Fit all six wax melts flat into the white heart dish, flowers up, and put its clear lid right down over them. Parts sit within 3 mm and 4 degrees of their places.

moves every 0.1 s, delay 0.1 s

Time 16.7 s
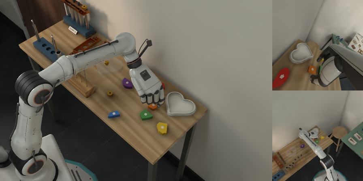C551 R515773458507600503563498423041t521523677i522609678m508562606r486557594l469555585e409696411

R504503499496481502500
R502508499498487501500
R500511500499492501500
R500507499
R500502499500499499500
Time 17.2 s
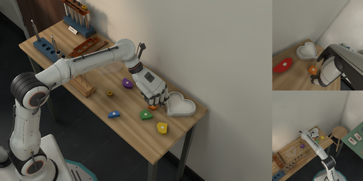C551 R516777458502600499582498443041t521523677i522609678m508562606r486557594l469555585e407695408

hold
hold
hold
R499507499t500506500i499495500
R499515499
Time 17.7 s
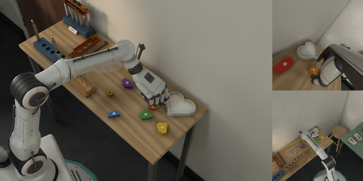C551 R516778458503600499582497443041t521523677i522609678m508562606r486557594l469555585e406695408

R500517500t500506500i500495500
R500512500t500505500i500494500
R499507499t500505500i500494500
Rt500504500i500494500
Rt500504500i500494500
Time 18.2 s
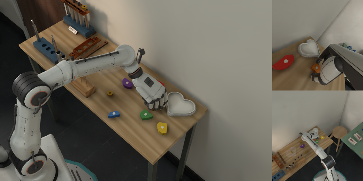C551 R516784458503600499582497443029t521531677i521602678m509562605r486557594l469555585e408695409

Rt500504500i500494500
Rt500504500i499494500
Rt500505500i499494500
Rt500505500i500493500
Rt500505500i501493500
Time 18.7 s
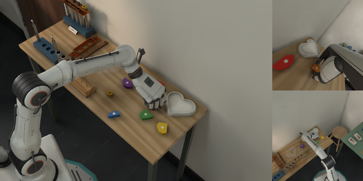C551 R516784458503600499582497443019t521537677i521594679m509562605r486557594l469555585e408695409

Rt500501499i500496499
Rt501505499i501494498m500500498r500500498l501500499
Rt501508498i501491497m500499495r500500496l501501496
Rt501509498i501493498r500500496
R500497499500499500500t501510498i501493498m500500495r500500496l501501496
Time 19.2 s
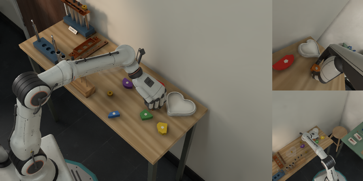C551 R516784458503600499582497443016t521538677i522590678m509561602r486557591l470556582e408695409

R501489499500497500500m500500495r500500496l501501496
R503480499500494500500t501509498r500500496
R507478498499485500500m500500496r499501496l500501497
R511482497499477500500m500500496r499501496l500501497
R513485497499470501500
